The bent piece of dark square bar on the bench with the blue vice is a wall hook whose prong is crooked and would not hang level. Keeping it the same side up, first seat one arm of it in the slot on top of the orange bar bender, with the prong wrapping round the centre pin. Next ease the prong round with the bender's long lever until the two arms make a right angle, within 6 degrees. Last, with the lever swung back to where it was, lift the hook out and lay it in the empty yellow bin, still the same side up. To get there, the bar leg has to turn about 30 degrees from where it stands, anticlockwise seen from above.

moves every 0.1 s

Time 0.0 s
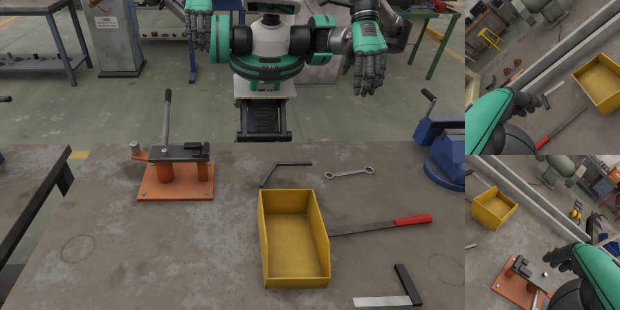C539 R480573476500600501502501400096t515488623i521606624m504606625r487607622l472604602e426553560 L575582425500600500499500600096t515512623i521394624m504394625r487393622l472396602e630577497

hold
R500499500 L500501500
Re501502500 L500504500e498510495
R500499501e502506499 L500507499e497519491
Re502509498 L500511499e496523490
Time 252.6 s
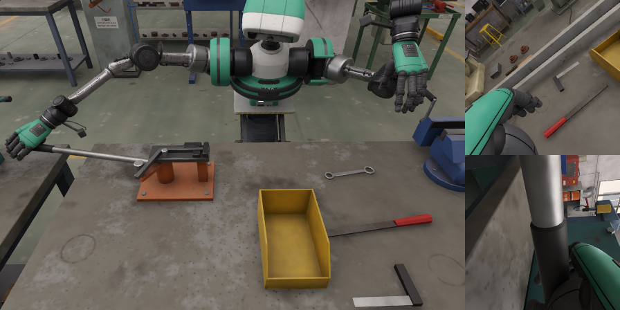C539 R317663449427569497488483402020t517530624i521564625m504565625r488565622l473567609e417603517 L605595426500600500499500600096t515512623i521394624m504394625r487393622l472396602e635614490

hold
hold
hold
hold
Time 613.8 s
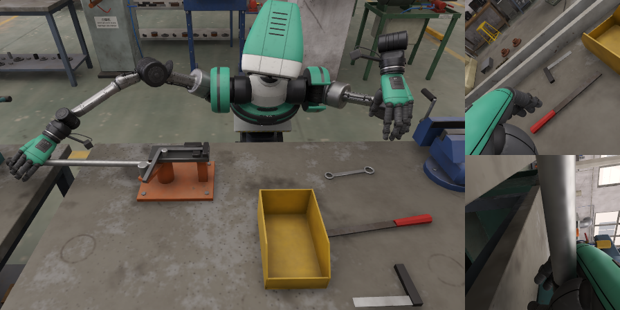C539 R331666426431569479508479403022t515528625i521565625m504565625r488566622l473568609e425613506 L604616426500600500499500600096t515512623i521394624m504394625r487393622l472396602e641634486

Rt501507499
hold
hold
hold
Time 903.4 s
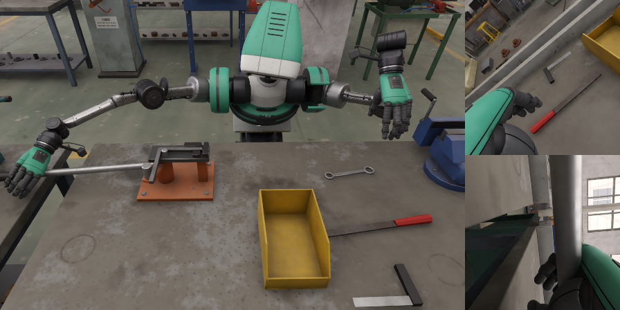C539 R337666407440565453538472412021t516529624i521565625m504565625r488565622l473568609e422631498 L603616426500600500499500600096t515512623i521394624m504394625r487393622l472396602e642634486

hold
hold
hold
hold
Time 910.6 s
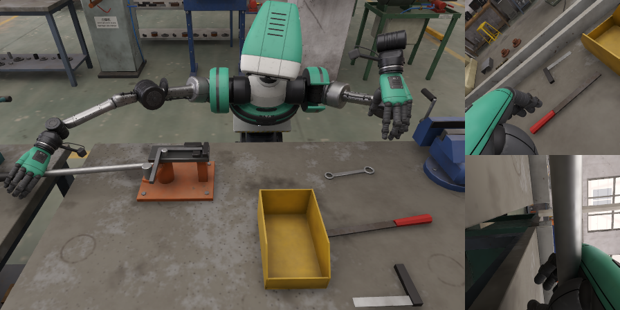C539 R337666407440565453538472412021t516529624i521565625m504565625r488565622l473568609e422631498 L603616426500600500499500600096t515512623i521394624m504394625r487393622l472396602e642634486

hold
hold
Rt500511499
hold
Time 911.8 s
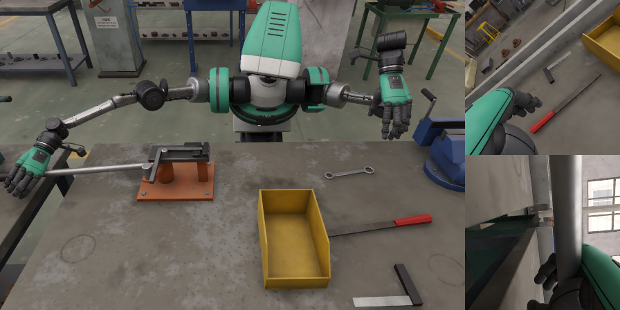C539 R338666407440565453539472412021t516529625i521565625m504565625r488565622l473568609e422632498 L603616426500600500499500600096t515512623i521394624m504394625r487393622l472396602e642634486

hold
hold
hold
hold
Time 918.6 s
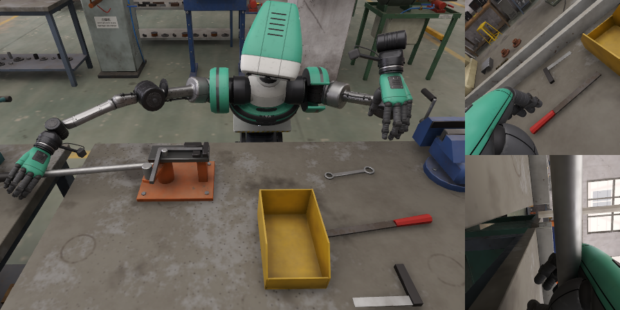C539 R338666407440565452539472412021t516529624i521565625m504565625r488565622l473568609e422632498 L603616426500600500499500600096t515512623i521394624m504394625r487393622l472396602e642634486

R511498480505505504500
hold
hold
Rt499510499
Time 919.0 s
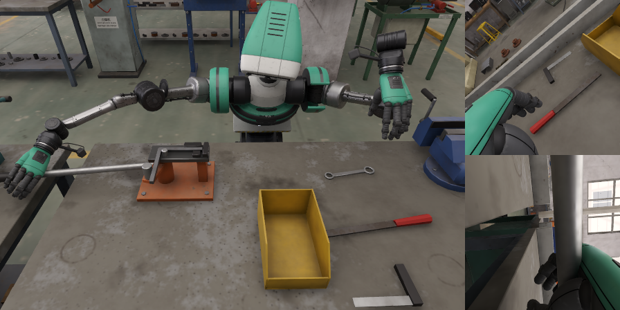C539 R338666407440564452540472413021t517529624i521565625m504565625r488565622l473568609e422632498 L603616426500600500499500600096t515512623i521394624m504394625r487393622l472396602e642634486

hold
hold
hold
hold
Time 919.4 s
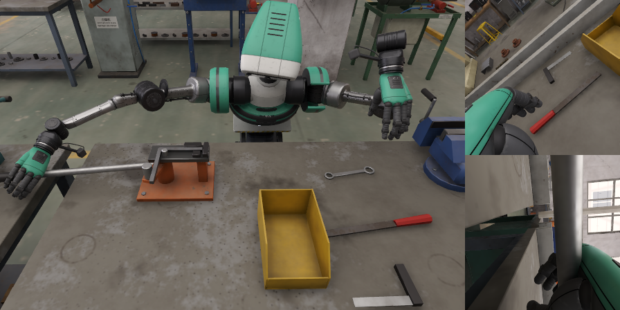C539 R338666407440564452540472413022t516528625i521565625m504565625r488565622l473568609e422632498 L603616426500600500499500600096t515512623i521394624m504394625r487393622l472396602e642634486

Rt500512499
hold
R512498480t500512498
hold
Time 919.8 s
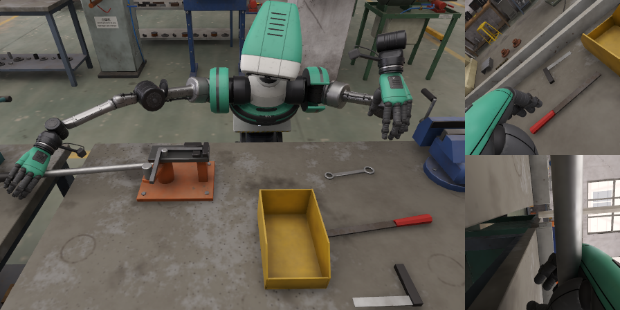C539 R338666407440564452540472412022t516528625i521565625m504565625r488565622l473568609e422632498 L603616426500600500499500600096t515512623i521394624m504394625r487393622l472396602e642634486

Rt500513498
hold
hold
hold
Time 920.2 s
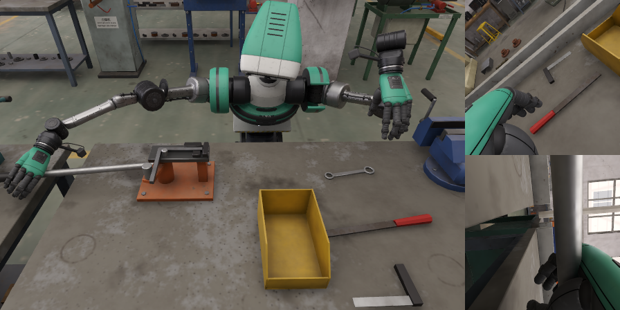C539 R338666407440565453540472412021t517528625i521565625m504565625r488565622l473568609e422632498 L603616426500600500499500600096t515512623i521394624m504394625r487393622l472396602e642634486

Rt500512498
hold
hold
hold
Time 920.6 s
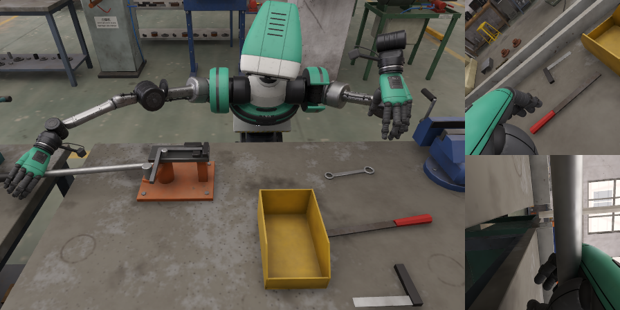C539 R338666407440565453540472412021t517529625i521565625m504565625r488565622l473568609e422632498 L603616426500600500499500600096t515512623i521394624m504394625r487393622l472396602e642634486

Rt500511498
hold
hold
Rt499509499
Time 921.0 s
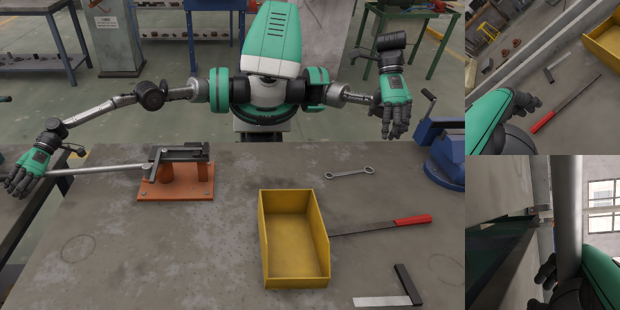C539 R338666407440565453540473412020t517530624i521565625m504565625r488565622l473568609e422632498 L603616426500600500499500600096t515512623i521394624m504394625r487393622l472396602e642634486

hold
hold
hold
R512498480504505504500
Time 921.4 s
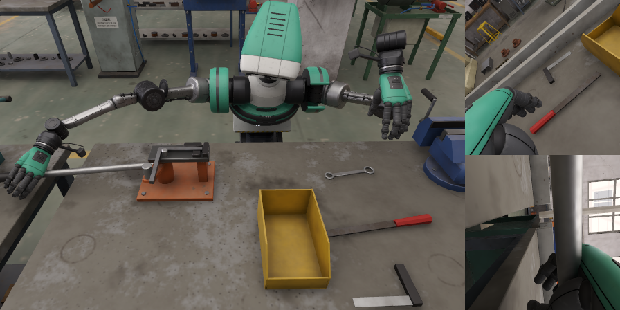C539 R338666407440565453540473412021t516529625i521565625m504565625r488565622l473568609e422632498 L603616426500600500499500600096t515512623i521394624m504394625r487393622l472396602e642634486

hold
hold
hold
hold
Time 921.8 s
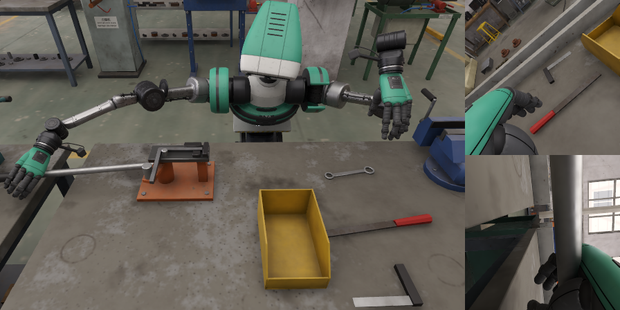C539 R338666407441565453540472412021t516529625i521565625m504565625r488565622l473568609e422632498 L603616426500600500499500600096t515512623i521394624m504394625r487393622l472396602e642634486

hold
hold
hold
hold
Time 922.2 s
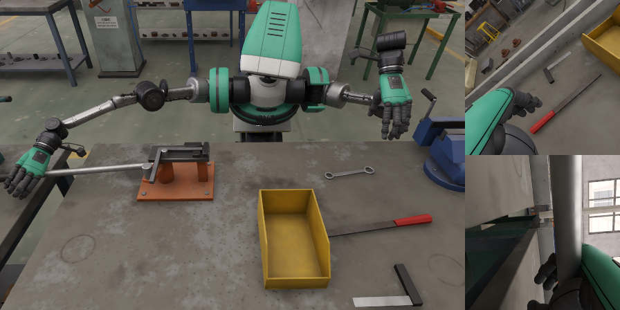C539 R338666407441565453540473412021t516529625i521565625m504565625r488565622l473568609e422632497 L603616426500600500499500600096t515512623i521394624m504394625r487393622l472396602e642634486

hold
Rt500509498
hold
Rt500509499
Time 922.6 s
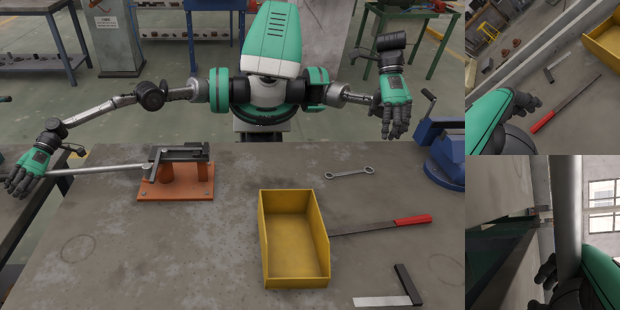C539 R338666406441565453540473412021t516529624i521565625m504565625r488565622l473568609e422632497 L603616426500600500499500600096t515512623i521394624m504394625r487393622l472396602e642634486

hold
hold
hold
hold
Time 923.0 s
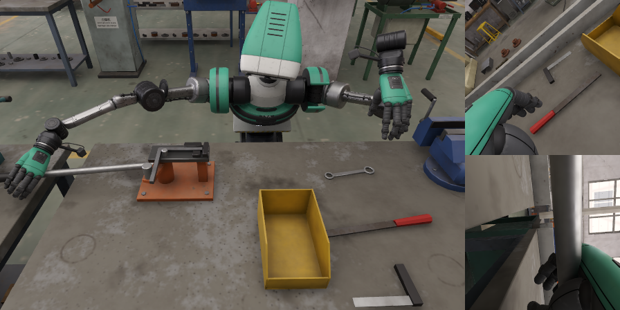C539 R338666406441565453540473413023t515527625i521565625m504565625r488565622l473568609e422632497 L603616426500600500499500600096t515512623i521394624m504394625r487393622l472396602e642634486

R511497480t501511498
hold
Rt501511498
hold
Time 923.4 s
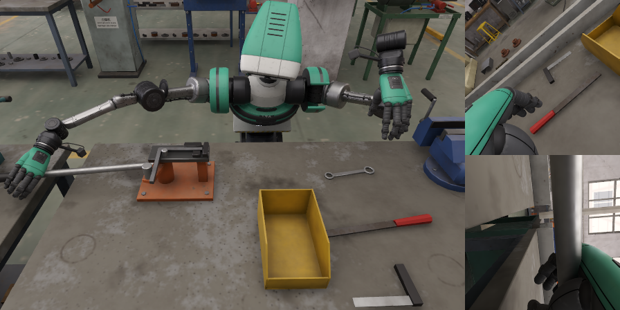C539 R338666406441565452540473413021t516529624i521565625m504565625r488565622l473568609e422632497 L603616426500600500499500600096t515512623i521394624m504394625r487393622l472396602e642634486

R511498480504505504500t500510499
hold
hold
hold
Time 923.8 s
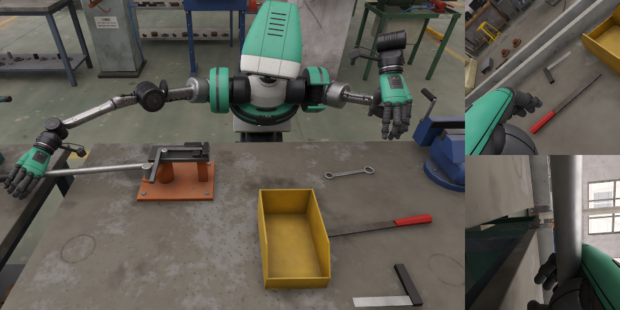C539 R338666406441565452540473413022t516528624i521565625m504565625r488565622l473568609e422633497 L603616426500600500499500600096t515512623i521394624m504394625r487393622l472396602e642634486

hold
hold
hold
hold
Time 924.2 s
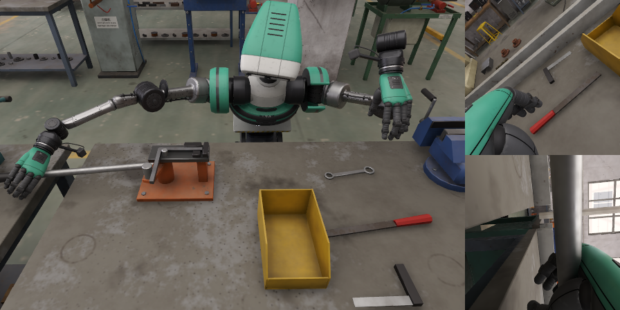C539 R338666406441565452540473413022t516528625i521565625m504565625r488565622l473568609e422633497 L603616426500600500499500600096t515512623i521394624m504394625r487393622l472396602e642634486

hold
hold
Rt500512498
hold
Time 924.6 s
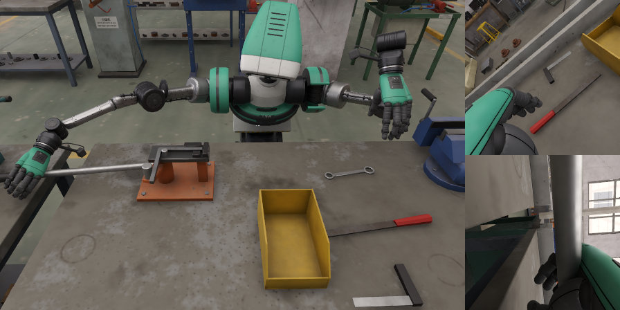C539 R338666406441565452540473413022t516528624i521565625m504565625r488565622l473568609e422633497 L603616426500600500499500600096t515512623i521394624m504394625r487393622l472396602e642634486

R511497480
hold
hold
hold
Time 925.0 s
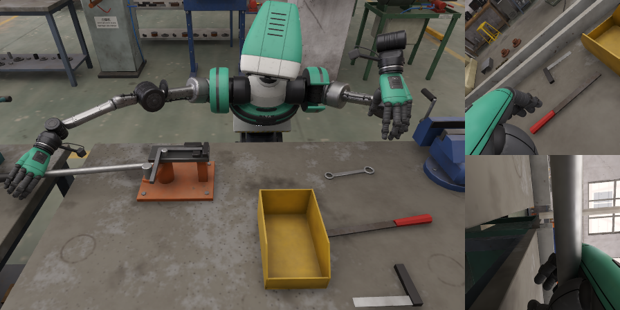C539 R338666406441565452540473413021t516529624i521565625m504565625r488565622l473568609e422633497 L603616426500600500499500600096t515512623i521394624m504394625r487393622l472396602e642634486

hold
hold
hold
R512498479
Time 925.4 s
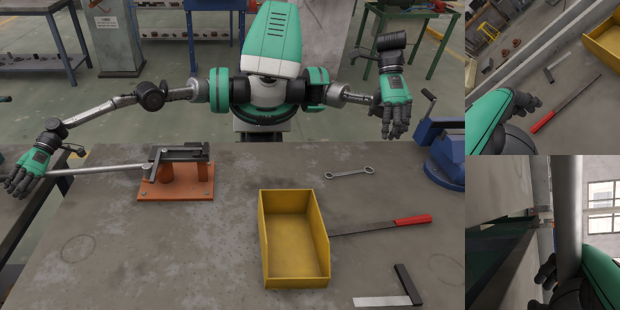C539 R338666406440564452540472413021t516529624i521565625m504565625r488565622l473568609e422633497 L603616426500600500499500600096t515512623i521394624m504394625r487393622l472396602e642634486

hold
hold
hold
hold
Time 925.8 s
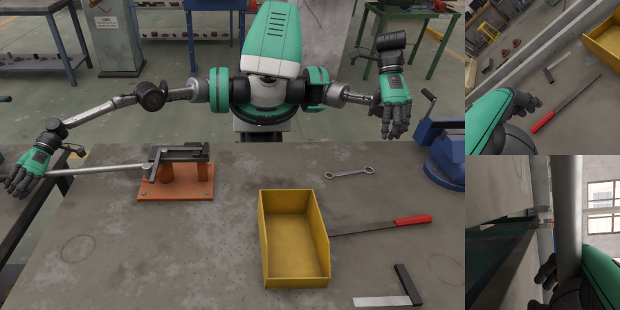C539 R338666406441565452540472413021t516529624i521565625m504565625r488565622l473568609e422633497 L603616426500600500499500600096t515512623i521394624m504394625r487393622l472396602e642634486

hold
hold
hold
hold
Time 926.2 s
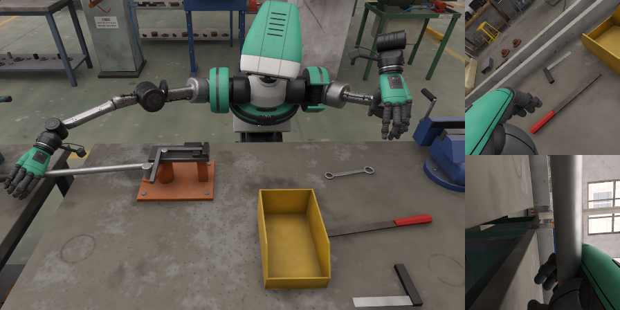C539 R338666406441565452540472413021t516529624i521565625m504565625r488565622l473568609e422633497 L603616426500600500499500600096t515512623i521394624m504394625r487393622l472396602e642634486

R511497479504505504500
hold
hold
hold
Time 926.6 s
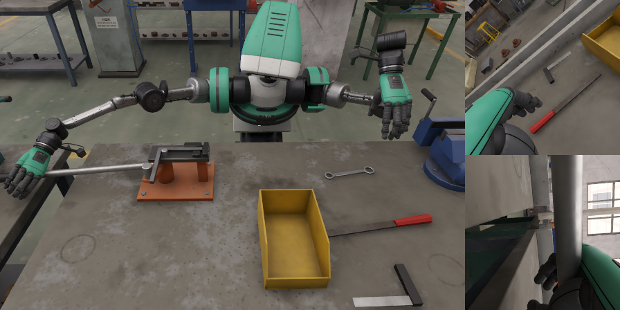C539 R338666406440564452541472413021t516529624i521565625m504565625r488565622l473568609e422633497 L603616426500600500499500600096t515512623i521394624m504394625r487393622l472396602e642634486

R512498480
hold
hold
hold
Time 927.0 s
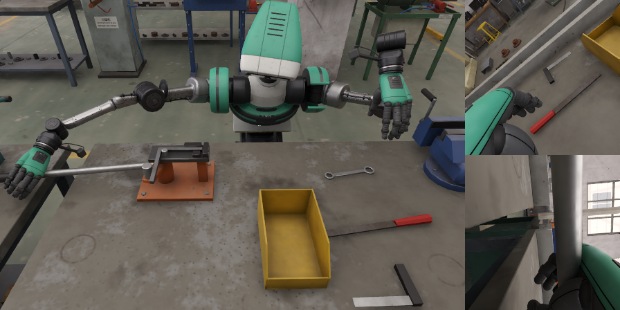C539 R338666406441564452541472413021t516529624i521565625m504565625r488565622l473568609e422633497 L603616426500600500499500600096t515512623i521394624m504394625r487393622l472396602e642634486

hold
hold
hold
hold
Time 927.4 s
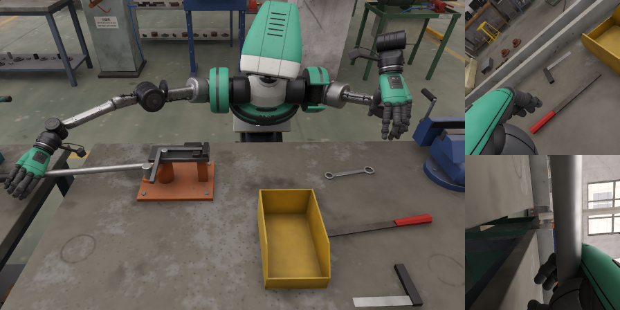C539 R338666406441565452541472413021t516529624i521565625m504565625r488565622l473568609e422633497 L603616426500600500499500600096t515512623i521394624m504394625r487393622l472396602e642634486

hold
hold
hold
hold
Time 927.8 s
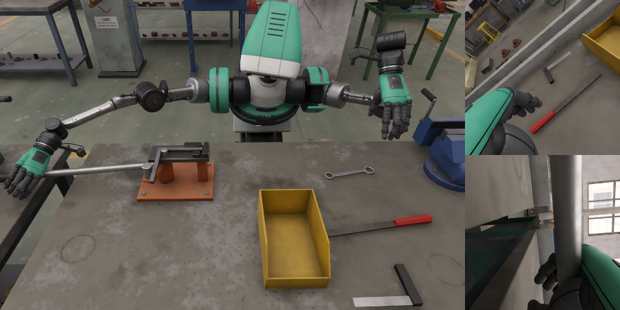C539 R338666406441565452541472413021t516529624i521565625m504565625r488565622l473568609e422633497 L603616426500600500499500600096t515512623i521394624m504394625r487393622l472396602e642634486

Rt501511499
hold
hold
hold
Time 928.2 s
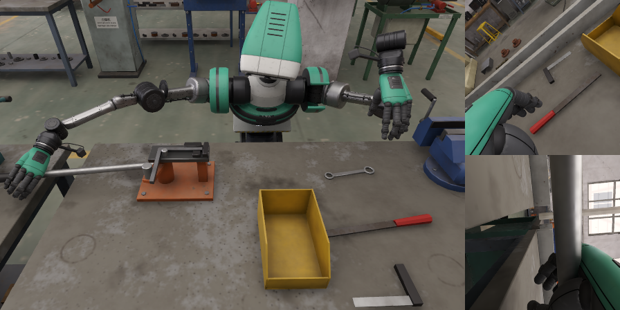C539 R338666406441565452541472413022t516528625i521565625m504565625r488565622l473568609e422633497 L603616426500600500499500600096t515512623i521394624m504394625r487393622l472396602e642634486

hold
hold
R511497479
Rt501513498
